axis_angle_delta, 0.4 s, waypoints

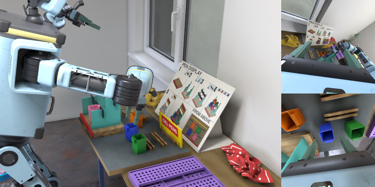R 433 -180 138, -20 -2 -98, 7 -100 1, 76. L 391 250 505, 65 -69 -31, -57 -72 40, 110. Base. Camera -66 -1401 804, 38 85 -38, 92 -40 1

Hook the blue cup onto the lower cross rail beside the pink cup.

right position: -0.1 0.1 -4.9; gripper: 7.7
base: 0.0 0.0 0.0
